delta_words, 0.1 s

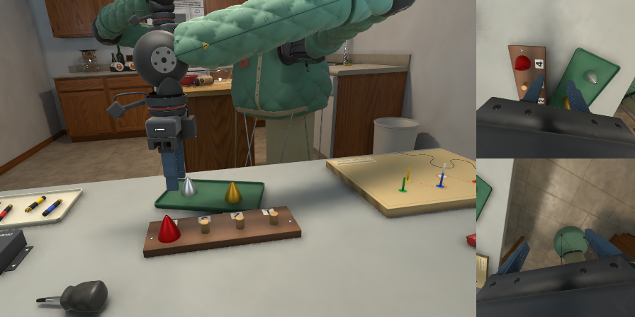R -212 41 936, 0 100 0, -71 0 70, 110. L -125 216 499, 0 100 0, 3 0 100, 45. Camera 1102, -2 35 94, 100 5 0

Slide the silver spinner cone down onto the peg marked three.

R right 0 tipaway 0 L down 4 away 50 ccw 1
